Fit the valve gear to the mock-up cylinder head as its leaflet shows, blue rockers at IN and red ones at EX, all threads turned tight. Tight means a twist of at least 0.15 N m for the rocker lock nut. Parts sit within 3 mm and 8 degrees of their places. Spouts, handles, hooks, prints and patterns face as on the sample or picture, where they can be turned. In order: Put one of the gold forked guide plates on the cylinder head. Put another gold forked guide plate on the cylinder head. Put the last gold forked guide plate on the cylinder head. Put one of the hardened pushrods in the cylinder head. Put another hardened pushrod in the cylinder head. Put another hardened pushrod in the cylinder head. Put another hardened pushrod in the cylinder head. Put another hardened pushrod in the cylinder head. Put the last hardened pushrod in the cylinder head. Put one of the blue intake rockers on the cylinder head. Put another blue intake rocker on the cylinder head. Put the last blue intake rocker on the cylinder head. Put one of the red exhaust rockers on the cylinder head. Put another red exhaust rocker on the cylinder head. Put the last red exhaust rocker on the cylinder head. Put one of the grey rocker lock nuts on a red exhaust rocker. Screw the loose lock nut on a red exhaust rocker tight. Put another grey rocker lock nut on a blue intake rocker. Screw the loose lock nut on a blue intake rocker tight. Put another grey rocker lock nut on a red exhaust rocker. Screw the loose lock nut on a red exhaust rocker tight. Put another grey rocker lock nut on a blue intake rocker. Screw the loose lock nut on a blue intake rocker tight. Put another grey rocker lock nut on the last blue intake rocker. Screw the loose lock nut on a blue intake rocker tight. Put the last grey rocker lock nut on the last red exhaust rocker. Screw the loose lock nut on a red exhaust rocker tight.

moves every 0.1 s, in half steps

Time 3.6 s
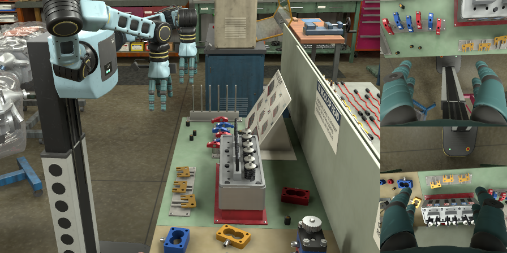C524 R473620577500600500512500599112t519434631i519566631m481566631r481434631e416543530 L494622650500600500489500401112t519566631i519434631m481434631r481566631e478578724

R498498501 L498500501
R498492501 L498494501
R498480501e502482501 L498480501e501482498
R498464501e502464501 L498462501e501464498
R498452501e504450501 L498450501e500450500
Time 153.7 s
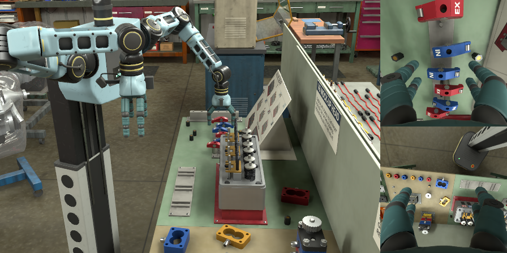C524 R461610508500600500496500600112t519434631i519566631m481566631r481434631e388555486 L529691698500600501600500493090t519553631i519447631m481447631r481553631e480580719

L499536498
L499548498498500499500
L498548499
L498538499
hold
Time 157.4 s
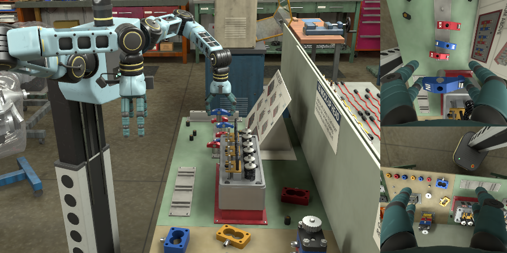C524 R461610508500600500496500600112t519434631i519566631m481566631r481434631e388555486 L526660653500600500600500494090t519553631i519447631m481455631r481544631e487583715

L512410343e611546420
L517412342e617538398
L521420340e617530378
L528430339
L532448339
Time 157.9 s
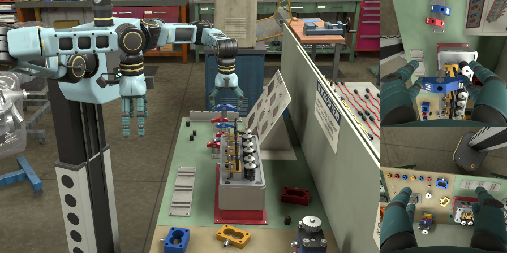C524 R461610508500600500496500600112t519434631i519566631m481566631r481434631e388555486 L530644621500600500600500494090t519553631i519447631m481455631r481544631e510591695

L535466344
L534484360
L531494384
L524500417
L515502448m500503500r500497501
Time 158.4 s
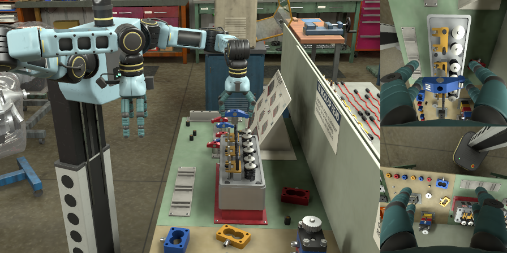C524 R461610508500600500496500600112t519434631i519566631m481566631r481434631e388555486 L537639595499600501600501494090t519553631i519447631m481455631r481544631e521593669

Lm500505500r500496501
L502502492498500499500m500507500r500494501
Lm500509500r500491501
Lm500511499r500489500
Lm500513499r500487499
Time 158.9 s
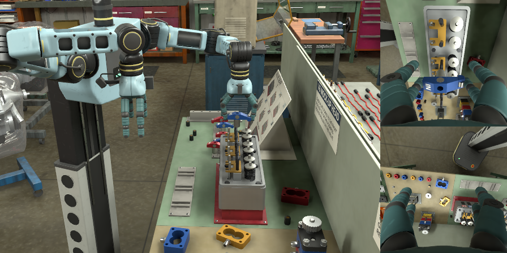C524 R461610508500600500496500600112t519434631i519566631m481566631r481434631e388555486 L538640591500600500600500494090t519553631i519447631m481455631r481545631e522593666

L499498502
L499500502
L499506504498502499500m500504501r500497500
L498514506m500505501r500495500
L498522506498502501500m500508501r500493500
L499530504499502502500m500511501r500491500
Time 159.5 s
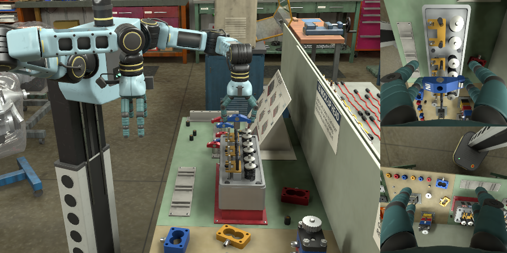C524 R461610508500600500496500600112t519434631i519566631m481566631r481434631e388555486 L538643591499600499600500493090t519553631i519447631m481455631r481545631e522594666

L499536504m500513500r500489500
L498546501m500514499r500487499
L497558503
L497566503
L497566503
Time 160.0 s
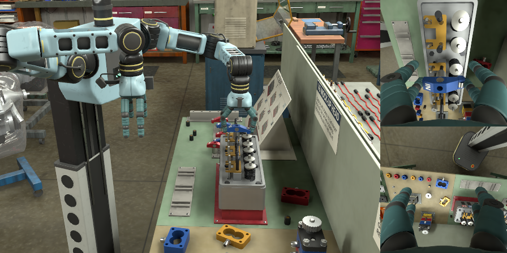C524 R461610508500600500496500600112t519434631i519566631m481566631r481434631e388555486 L538653591499600500600501492090t519553631i519447631m481455631r481545631e521598666

L499556504m500504500r500497501
L499540504m500505499r500495501
L499524504m500507499r500493502
Lm500510499r500491501
Lm500512500r500489501
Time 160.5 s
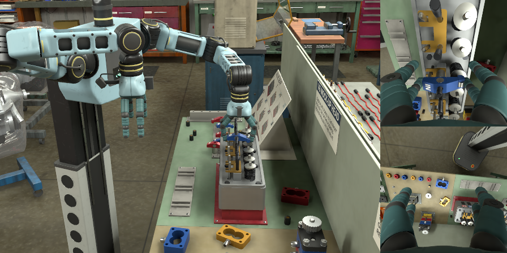C524 R461610508500600500496500600112t519434631i519566631m481566631r481434631e388555486 L538660591499600500600501492090t519553631i519447631m481455630r481545632e520601666

Lm500514500r500487500
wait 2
Lm500501500r500499499
Lm500499500r500501500
Lt500502500i500498500m500498500r500502500
Lt500501500i500499500
Li500501500m500499500
hold
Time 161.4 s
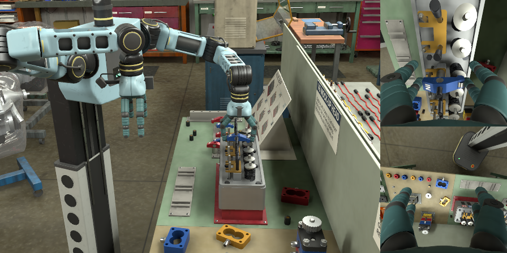C524 R461610508500600500496500600112t519434631i519566631m481566631r481434631e388555486 L538660592499600500600501492091t519554631i519446631m481453631r481547632e520601666

hold
hold
hold
L497500503
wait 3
L499486504
L499468504m500497500r500504500
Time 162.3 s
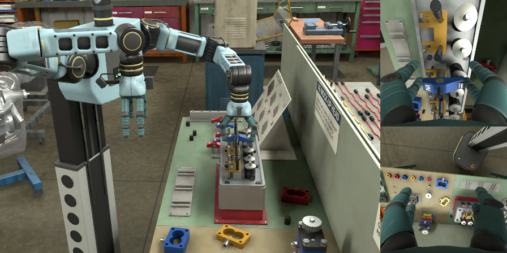C524 R461610508500600500496500600112t519434631i519566631m481566631r481434631e388555486 L538660592499600500600501492090t519554631i519447631m481452631r481547632e520601667

L499442502t500499500m500494500r500505500
L499424502
L499424502m500497500r500503499
L498438501
L498462501
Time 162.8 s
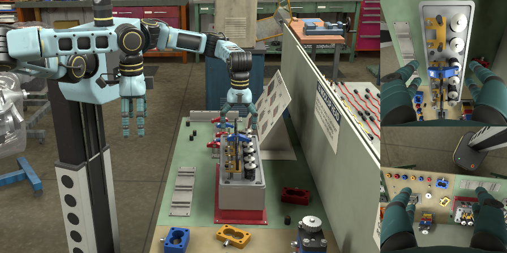C524 R461610508500600500496500600112t519434631i519566631m481566631r481434631e388555486 L538648592499600499600501492089t519553631i519447631m481447631r481552631e521596667

Li500499500r500501500
L499492502
hold
hold
hold
L496504520500506500500t500488500i500511500m500513500r500488500
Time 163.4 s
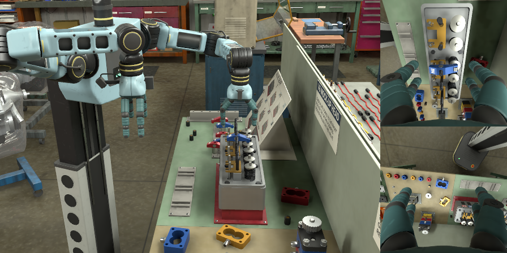C524 R461610508500600500496500600112t519434631i519566631m481566631r481434631e388555486 L538645592499600499600501492090t519553631i519447631m481447631r481553631e521595667

L496508543500514500500
L493518581500526500500t500488500i500511500m500513500r500488500
L493524617500538500500t500488500i500511500m500513500r500489500
L491532647500550500500t500488500i500511500m500513500r500488500
L490536664500556500500t500488500i500511500m500512500r500488500
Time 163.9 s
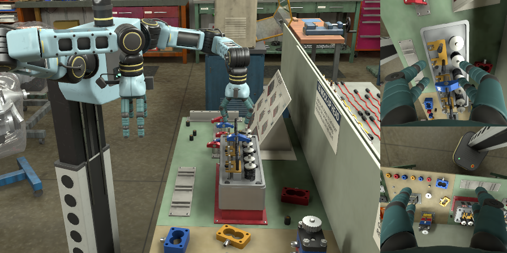C524 R461610508500600500496500600112t519434631i519566631m481566631r481434631e388555486 L537649607499600499597501474055t519534631i519462632m481466631r481536631e517595682

L488542669500558500500t500489500i500512500m500512500r500488500
L488548669500558500500t500495500i500512500m500505500r500493500
L487556667502558501500t500496500i500506500m500505500r500494500
L488564665502558501500t500499500i500502499m500501500r500498499
L488570663502558499500t500492498i500511497m500512497r500488497
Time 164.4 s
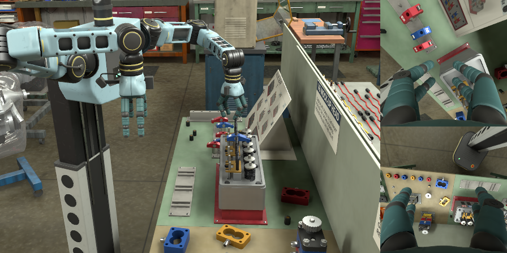C524 R461610508500600500496500600112t519434631i519566631m481566631r481434631e388555486 L535659641499600499579500438033t519524631i519475631m481476631r481525631e499590707

L488572663502556499500t500499500i500502500m500501500r500498500
L488572663501556498500t500492498i500513497m500511497r500488497
L488572663500556500500t500502501i500497501m500496501r500503501
L489572661500556500500t500503501
L489572661501556498500
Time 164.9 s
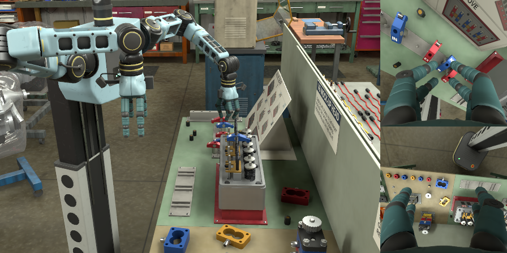C524 R461610508500600500496500600112t519434631i519566631m481566631r481434631e388555486 L534674673499600499550500413024t519521631i519480631m481480630r481519630e484581717

L490572657501556498500e466484515
L490568649501554498500i500499500
L491558631501548498500
L492546608502538499500
L494532577502526499500
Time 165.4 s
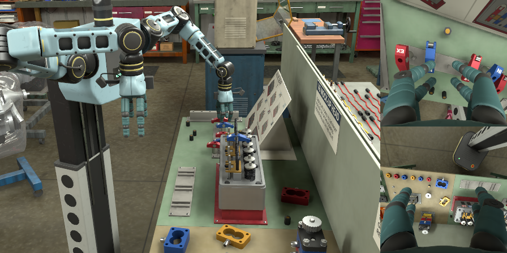C524 R461610508500600500496500600112t519434631i519566631m481566631r481434631e388555486 L532687701499600499517499402029t519523631i519478631m481478631r481522631e480580719

L496520549502518499500
L495510526
L497504512501504498500
L497500503
hold
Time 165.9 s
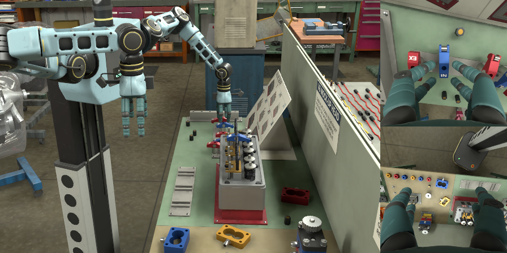C524 R461610508500600500496500600112t519434631i519566631m481566631r481434631e388555486 L532690708500600500510500400029t519523631i519478631m481478631r481522631e480580719

hold
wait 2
L499498498
L497498497
hold
hold
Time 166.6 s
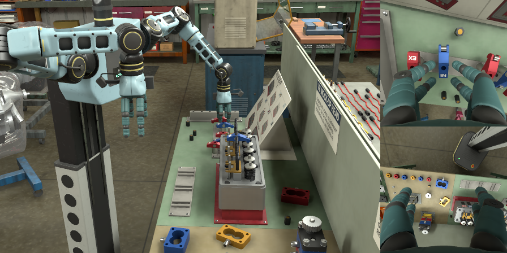C524 R461610508500600500496500600112t519434631i519566631m481566631r481434631e388555486 L532690707500600500510500401029t519523631i519478631m481478631r481522631e480580719

hold
L498508499
L498518499
L498536499
L498548501
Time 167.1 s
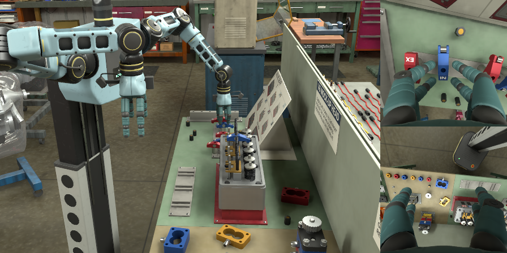C524 R461610508500600500496500600112t519434631i519566631m481566631r481434631e388555486 L532693707500600500510500401029t519523631i519478631m481478631r481522631e481581718

L498546501
L498536501
L498520499
hold
hold
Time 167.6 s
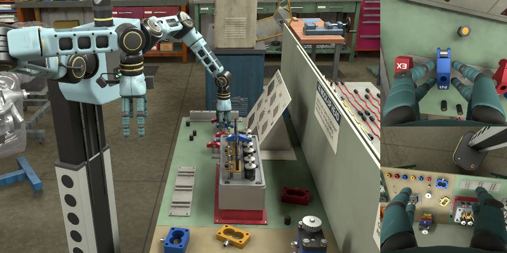C524 R461610508500600500496500600112t519434631i519566631m481566631r481434631e388555486 L532699707500600500510500401029t519523631i519478631m481478631r481522631e484585717

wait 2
Lt500495500i500505500m500504500r500495500
hold
Lt500494500i500505500m500504500
Lt500495500i500505500m500504500r500495500
Lt500499500i500501500m500504500r500495500
Lt500497499i500504499m500503499r500497499
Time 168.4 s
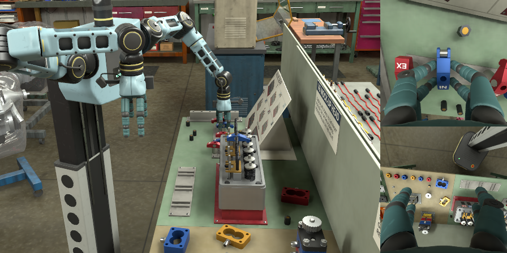C524 R461610508500600500496500600112t519434631i519566631m481566631r481434631e388555486 L532699707500600500510500401019t519517632i519482632m481482631r481517631e484585717

Lt500491496i500514495m500512496r500488495
Lt500485493i500523490m500521491r500479490
Lt500483493i500525488m500523489r500477489
hold
Lt500485494
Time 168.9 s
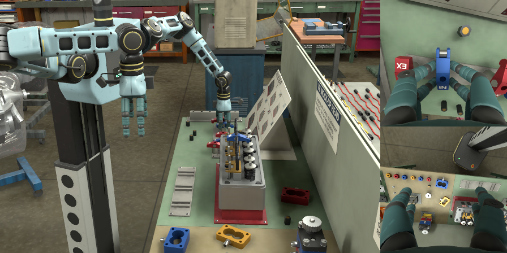C524 R461610508500600500496500600112t519434631i519566631m481566631r481434631e388555486 L532699707500600500510500401016t519515630i519483631m481483630r481515630e485585717

hold
hold
L498486499
L498472499
L499446498
L499426489500502500500
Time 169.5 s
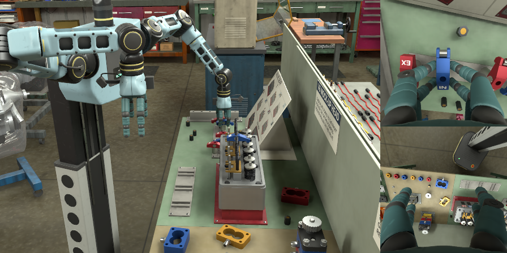C524 R462610508500600500496500600112t519434631i519566631m481566631r481434631e388555486 L532695707500600500510500400016t519515630i519483631m481483630r481515630e483583717

L500410465
L501404434500504500500
L502406399500504500500
L504408372500506500500e493494502
L507412354499506502500e509510498
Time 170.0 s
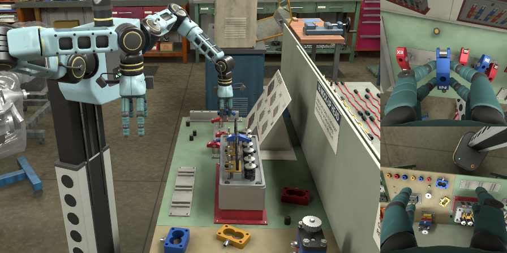C524 R461610508500600500496500600112t519434631i519566631m481566631r481434631e388555486 L533677691500600500507500400016t519515630i519483631m481483630r481515630e478577719

L507412348499508502500
L505414345500508500500
L506414343500508500500
L504414343498506499500
L506414343498506499500
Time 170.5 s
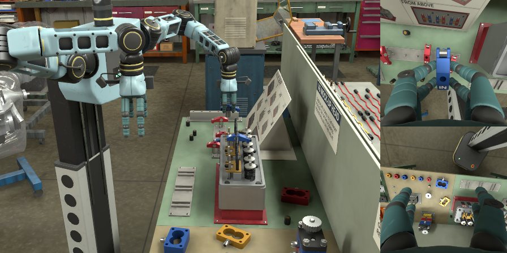C524 R461610508500600500496500600112t519434631i519566631m481566631r481434631e388555486 L534660660500600500502500400016t519515630i519483631m481483630r481515630e485582716

L505414345498508499500
L503414345500508500500e600536427
L504416343500508500500
L506420343500506500500
L505434345500508500500
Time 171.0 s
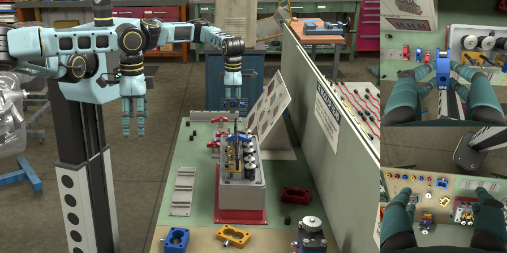C524 R461610508500600500496500600112t519434631i519566631m481566631r481434631e388555486 L536644629500600501497501400016t519515630i519483631m481483630r481515630e504589702

L504450349
L502472365498506499500
L500486385498506499500
L501494417
L499498448
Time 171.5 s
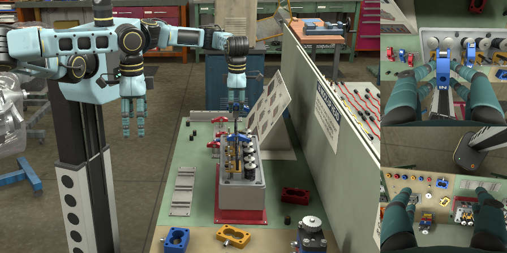C524 R461610508500600500496500600112t519434631i519566631m481566631r481434631e388555486 L536639605499600501494501400016t519515630i519483631m481483630r481515630e518592680

L499500475
hold
hold
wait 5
L499498504
hold
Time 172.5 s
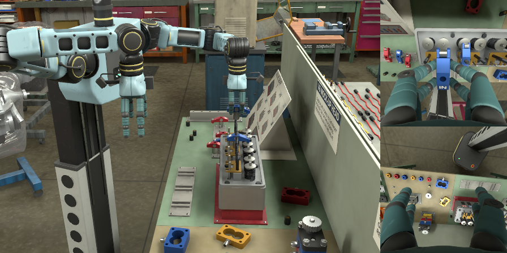C524 R461610508500600500496500600112t519434631i519566631m481566631r481434631e388555486 L537639603500600500493500400016t519515630i519483631m481483630r481515630e519593677

L499498504t500486495i500525488m500523489
hold
hold
L498504501
L498510501
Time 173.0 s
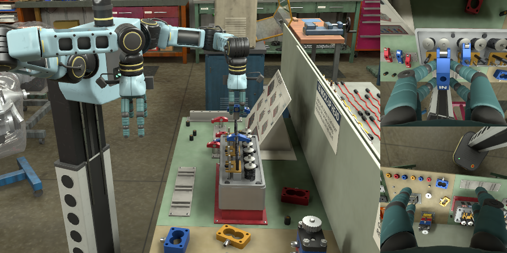C524 R461610508500600500496500600112t519434631i519566631m481566631r481434631e388555486 L537639603500600500493500400016t519516631i519483631m481483630r481515630e519593677

L498520501
L498526501
L498534501
L498540501
L499552502500500500500
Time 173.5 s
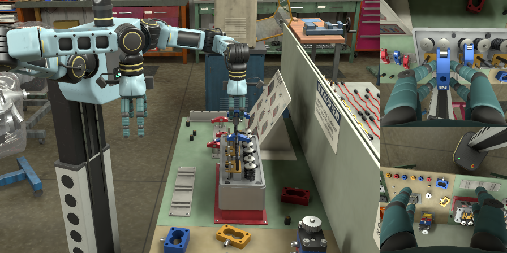C524 R461610508500600500496500600112t519434631i519566631m481566631r481434631e388555486 L537645603500600500493500400016t519516631i519483631m481483630r481515630e519595677

L498562501
L498568501
L498566501
L498552501
L498534501
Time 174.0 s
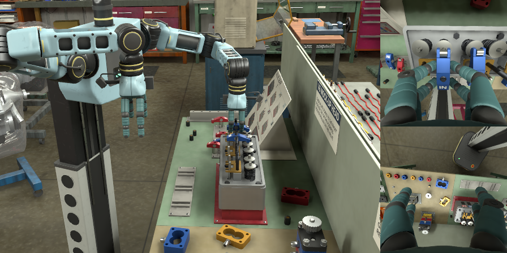C524 R461610508500600500496500600112t519434631i519566631m481566631r481434631e388555486 L537658603499600500493500400016t519516631i519483631m481483630r481515630e518599677

hold
hold
hold
hold
L499500502t500493498i500513495m500512496r500489496
Lt500499500i500499500m500499500r500499500
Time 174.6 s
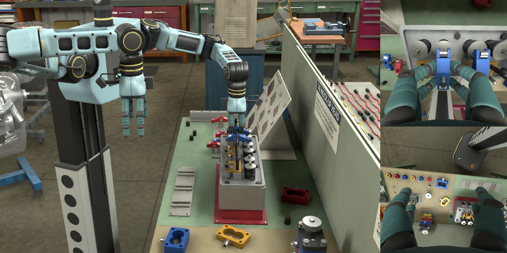C524 R461610508500600500496500600112t519434631i519566631m481566631r481434631e388555486 L537660603500600500493500400016t519516631i519483631m481483630r481516630e517600677

Lt500502500i500498500m500498500r500502500
Lt500504500i500496500m500496500r500504500
Lt500504500i500497500m500497500r500504500
hold
Lt500502500i500498500r500502500
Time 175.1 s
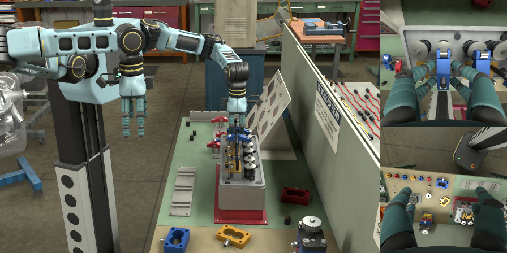C524 R461610508500600500496500600112t519434631i519566631m481566631r481434631e388555486 L537660603500600500493500400027t519521631i519478631m481478631r481521631e517600676

Lt500502500r500502500
Lm500499500
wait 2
L498486501
L498470501
L498442501
L498424501
